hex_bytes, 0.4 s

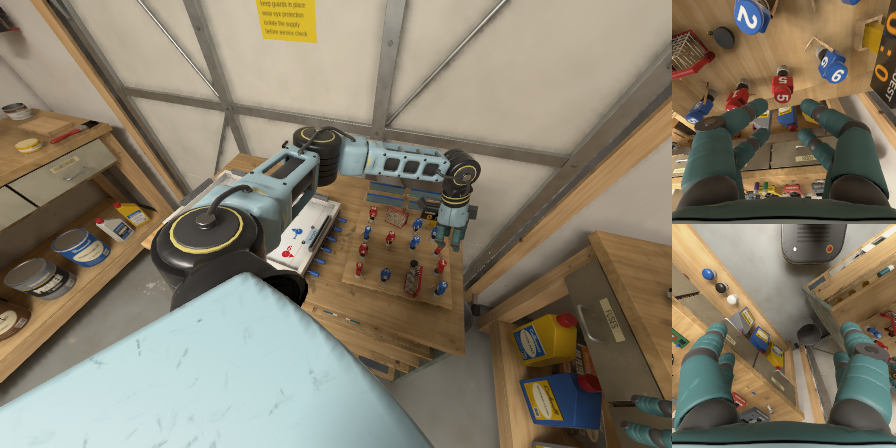R 365 312 -58, 0 100 0, -60 0 80, 112, tips 19 -66 131, 19 66 131, -19 66 131, -19 -66 131. L 318 504 364, 25 95 -17, 56 0 83, 32, tips 19 24 131, 19 -24 131, -19 -24 131, -19 24 131. Base. Head 53 50. Camera 601, 0 77 64, 100 0 0

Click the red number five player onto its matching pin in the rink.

8008008008008008000008008008008008008008008008008008008008317EF8D67FE7F5810B65800800800800800800800800800800800800800800800800800
